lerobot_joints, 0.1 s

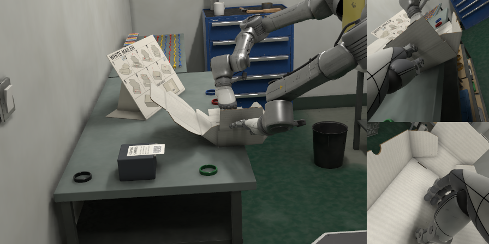R joints 58 44 -75 109 79 -46 -21, 543 -26 898, 1 0 -100, -3 100 0, 57, tips 13 15 134, 25 88 135, 7 88 135, -11 90 131. L joints 64 81 -95 121 141 -9 -73, 490 250 923, 11 -27 -96, -36 89 -29, 40, tips 30 -105 101, 29 -157 102, 4 -165 110, -19 -157 105. Torso joints 814. Base. Camera 686 1707 1580, 2 -94 -35, -100 1 -6
{"right_j1.pos": 57.6, "right_j2.pos": 43.9, "right_j3.pos": -75.2, "right_j4.pos": 109.1, "right_j5.pos": 78.6, "right_j6.pos": -45.5, "right_j7.pos": -20.9, "right_grip.pos": 55, "right_thumb_x.pos": 12.8, "right_thumb_y.pos": 15.0, "right_thumb_z.pos": 133.6, "right_index_x.pos": 24.6, "right_index_y.pos": 88.2, "right_index_z.pos": 135.2, "right_middle_x.pos": 6.6, "right_middle_y.pos": 88.3, "right_middle_z.pos": 135.1, "right_ring_x.pos": -11.2, "right_ring_y.pos": 89.8, "right_ring_z.pos": 131.3, "left_j1.pos": 63.6, "left_j2.pos": 81.1, "left_j3.pos": -95.0, "left_j4.pos": 120.8, "left_j5.pos": 140.8, "left_j6.pos": -9.3, "left_j7.pos": -73.1, "left_grip.pos": 39, "left_thumb_x.pos": 30.5, "left_thumb_y.pos": -104.6, "left_thumb_z.pos": 100.8, "left_index_x.pos": 28.7, "left_index_y.pos": -156.8, "left_index_z.pos": 102.2, "left_middle_x.pos": 3.9, "left_middle_y.pos": -165.2, "left_middle_z.pos": 110.4, "left_ring_x.pos": -18.8, "left_ring_y.pos": -156.8, "left_ring_z.pos": 105.1, "t1.pos": 813.6, "forward.pos": 0.0, "left.pos": 0.0, "turn_left.pos": 0.0}

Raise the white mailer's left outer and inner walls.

{"right_j1.pos": 57.6, "right_j2.pos": 43.5, "right_j3.pos": -75.7, "right_j4.pos": 108.6, "right_j5.pos": 78.4, "right_j6.pos": -46.0, "right_j7.pos": -20.6, "right_grip.pos": 58, "right_thumb_x.pos": 12.8, "right_thumb_y.pos": 12.5, "right_thumb_z.pos": 134.1, "right_index_x.pos": 24.9, "right_index_y.pos": 89.4, "right_index_z.pos": 135.5, "right_middle_x.pos": 6.9, "right_middle_y.pos": 90.1, "right_middle_z.pos": 136.3, "right_ring_x.pos": -11.2, "right_ring_y.pos": 90.5, "right_ring_z.pos": 131.2, "left_j1.pos": 71.7, "left_j2.pos": 76.0, "left_j3.pos": -103.3, "left_j4.pos": 121.6, "left_j5.pos": 138.2, "left_j6.pos": -5.1, "left_j7.pos": -68.4, "left_grip.pos": 38, "left_thumb_x.pos": 30.2, "left_thumb_y.pos": -104.5, "left_thumb_z.pos": 101.6, "left_index_x.pos": 28.7, "left_index_y.pos": -155.9, "left_index_z.pos": 103.1, "left_middle_x.pos": 4.6, "left_middle_y.pos": -165.6, "left_middle_z.pos": 109.9, "left_ring_x.pos": -19.4, "left_ring_y.pos": -156.9, "left_ring_z.pos": 105.1, "t1.pos": 813.0, "forward.pos": 0.1, "left.pos": 0.0, "turn_left.pos": 0.0}
